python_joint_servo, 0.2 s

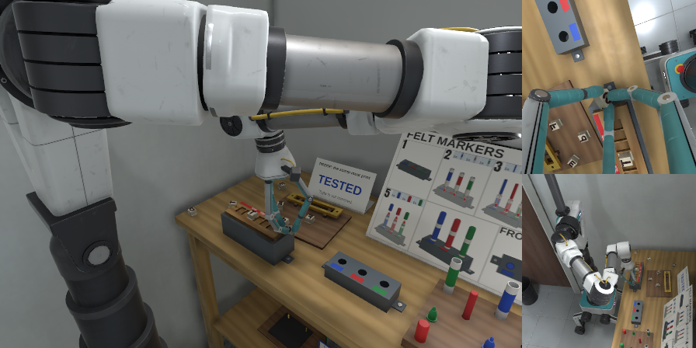R joints 84 47 -113 143 61 -86 -31, 364 -150 107, 7 -13 -99, -66 74 -14, 11, tips 0 -15 198, 3 2 195, -15 8 199. Torso joints 401. Camera -90 -539 568, 62 63 -47, 70 -72 -5
arm.servo_j([1.461, 0.826, -1.967, 2.497, 1.069, -1.499, -0.549])
arm.gripper.move(0.011)
arm.move_thumb(0.000, -0.015, 0.198)
arm.move_index(0.003, 0.002, 0.195)
arm.move_middle(-0.015, 0.008, 0.199)
torso.move(0.401)

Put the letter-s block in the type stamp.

arm.servo_j([1.407, 0.918, -1.864, 2.495, 1.106, -1.372, -0.299])
arm.gripper.move(0.000)
arm.move_thumb(0.000, -0.005, 0.196)
arm.move_index(0.003, 0.003, 0.195)
arm.move_middle(-0.004, -0.005, 0.194)
